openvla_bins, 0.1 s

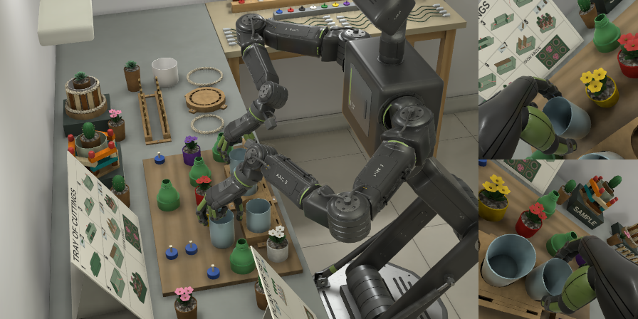R -1 -6 2046, 4 79 61, -100 8 -4, 58, tips 15 7 124, 24 79 125, 6 80 125, -10 41 58, -22 41 52. L -45 152 1838, 3 81 59, 100 -7 4, 74, tips 15 -2 124, 24 -91 125, 7 -91 126, -10 -40 66, -22 -39 59. Base. Camera 1301, -4 -81 -59

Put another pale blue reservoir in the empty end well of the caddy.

128 128 128 128 128 128 114 128 128 128 128 128 128 128 128 128 128 128 128 128 128 128 128 128 128 128 128 128 196 128 125 128 128 130 128 128 130 128 128 128 128 128 128 128 128 128 128
